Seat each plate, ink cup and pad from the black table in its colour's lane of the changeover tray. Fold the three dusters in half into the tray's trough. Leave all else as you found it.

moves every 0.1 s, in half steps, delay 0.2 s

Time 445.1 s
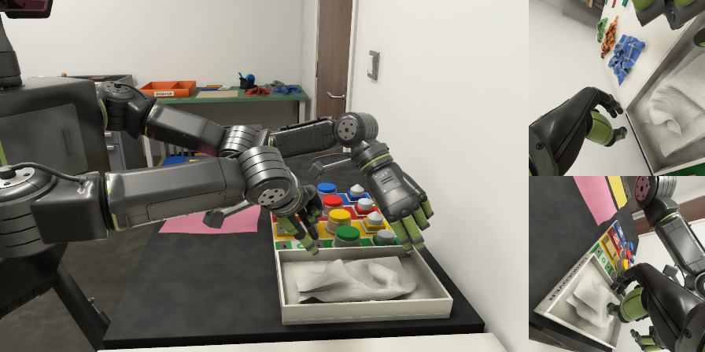C522 R520589395550586502496500600024t515527624i524567625m506566625r490540566l479539560e428546348 L565588397549587502496500600025t515473625i524434625m506433625r490460566l479461559e485566462

R495522503493500500500i500495500m500495500
R494526502490500500500i499499500m500499500
R493528505488500501500t501506499i499497499m500497499r500500499l500500499
R493528505487500499500t500501500i500498500m500499500r500499500l501500500
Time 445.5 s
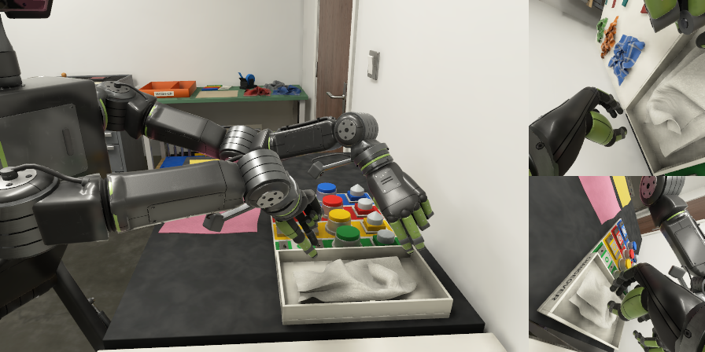C522 R519592395550586499496503600015t515531624i524562625m506562625r490540566l479539560e428546349 L565588397549587502496500600025t515473625i524434625m506433625r490460566l479461559e485566462

R493530505489500498500t500505499i500496499m500497499r500500499l500500499
R492530503490500500500t499500500i501500500m500499500r500500501l500500501
R492530503490500500500t500499500i500501500m500501500
R494530502492500499500t500498501
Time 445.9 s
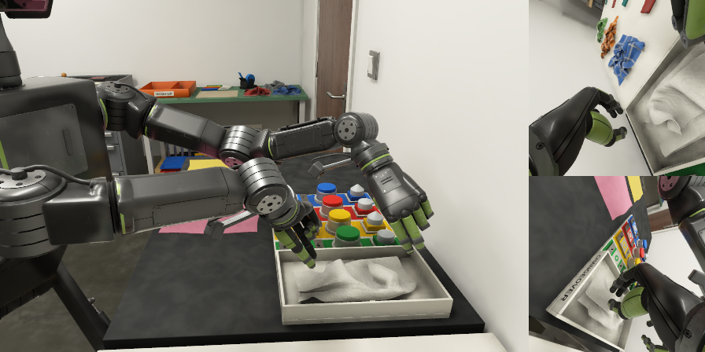C522 R519599396551586492496512599010t515534624i524559625m506560625r490540566l479539559e428547350 L565588397549587502496500600025t515473625i524434625m506433625r490460566l479461559e485566462

R496530501
R496524501
R496518501
R497512500
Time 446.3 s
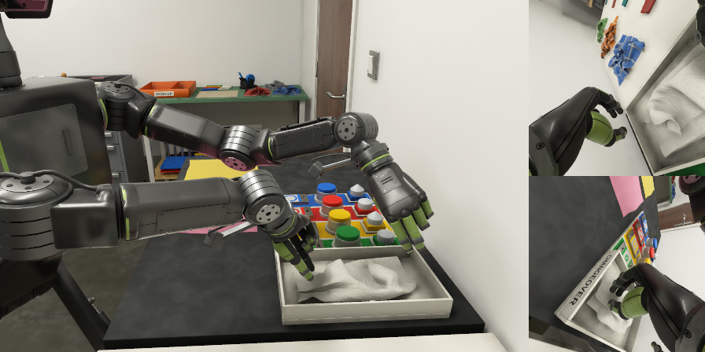C522 R518607396551585487496518598012t515534625i524560625m506561625r490540566l479539560e429551351 L565588397549587502496500600025t515473625i524434625m506433625r490460566l479461559e485566462

hold
R496500501
hold
hold
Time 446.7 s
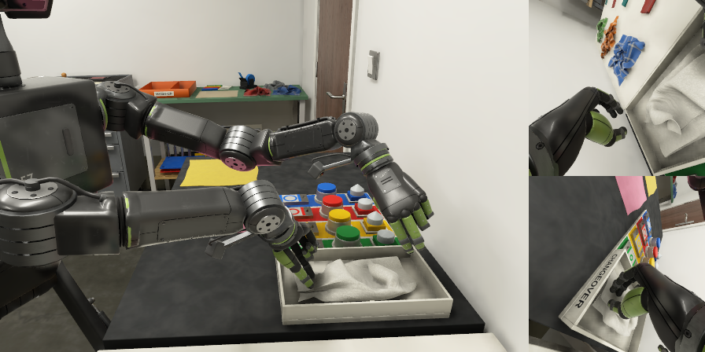C522 R518610396551585487496517598012t515534625i524560625m506561625r490540566l479539560e429552352 L565588397549587502496500600025t515473625i524434625m506433625r490460566l479461559e485566462

hold
R496498498
R496500498
R497502500
R496502501
R496502501
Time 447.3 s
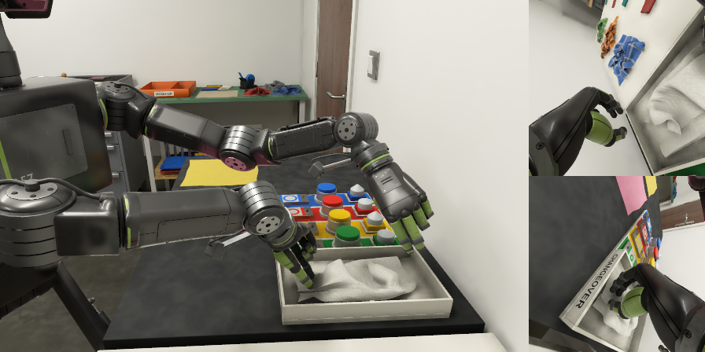C522 R518610396551585487496517598012t515534625i524560625m506561625r490540566l479539560e429552352 L565588397549587502496500600025t515473625i524434625m506433625r490460566l479461559e485566462

R496502498
hold
R497500500
hold
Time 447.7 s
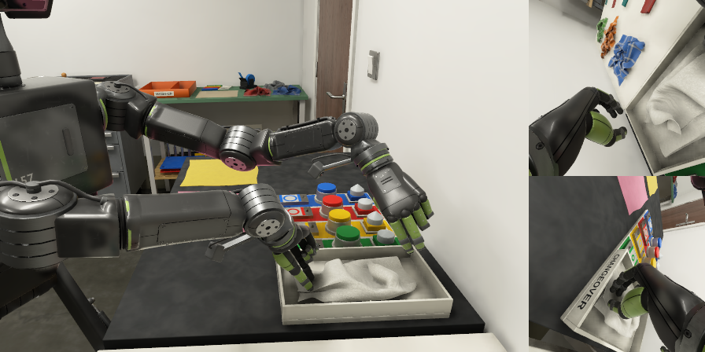C522 R518611396551585487496518598012t515534625i524560625m506561625r490540566l479539560e429553352 L565588397549587502496500600025t515473625i524434625m506433625r490460566l479461559e485566462

hold
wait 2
R495498503
R495498506
R495498511i500501501
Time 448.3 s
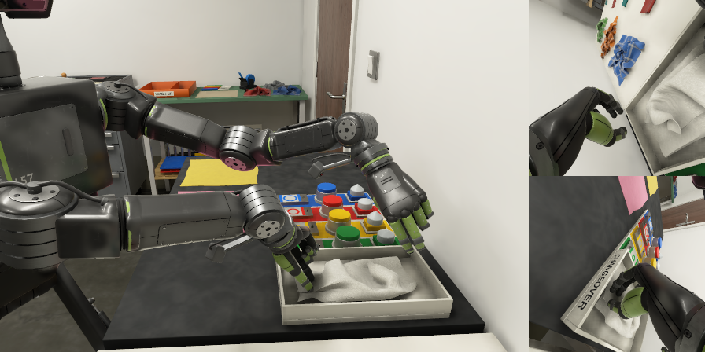C522 R518612396551585487496517598012t515534625i524560625m506561625r490540566l479539560e429553352 L565588397549587502496500600025t515473625i524434625m506433625r490460566l479461559e485566462

R496498512
R496498515
R496498515
R496498515501500502500i501502500
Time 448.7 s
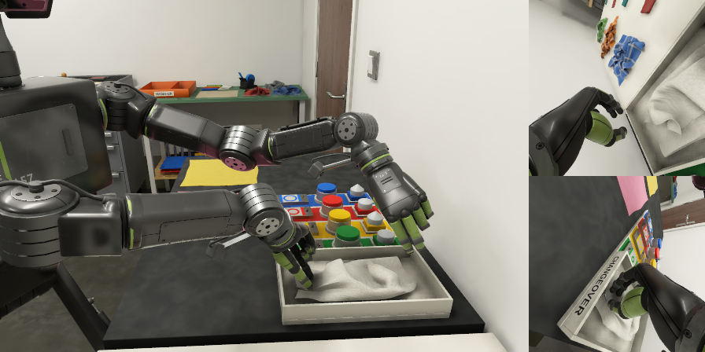C522 R518612398551585487496517598011t515534625i523559625m506561625r490540566l479539560e429553353 L565588397549587502496500600025t515473625i524434625m506433625r490460566l479461559e485566462

R496498515
R496498515
R498498514
R498498514
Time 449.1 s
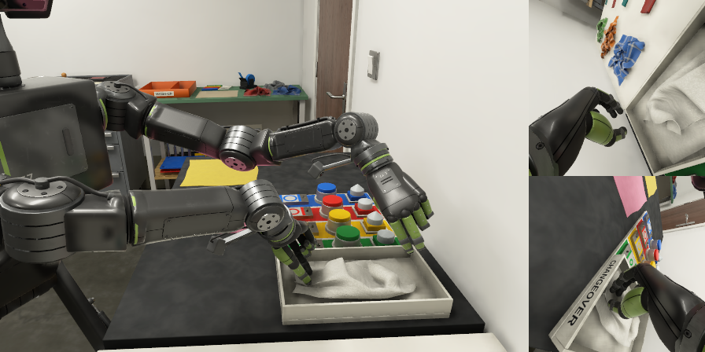C522 R518612401550586487496517598011t515533625i524559625m506561625r490540566l479539560e430553355 L565588397549587502496500600025t515473625i524434625m506433625r490460566l479461559e485566462

R496498515i500502501
R496498515
R495496513i500503501
R496492508
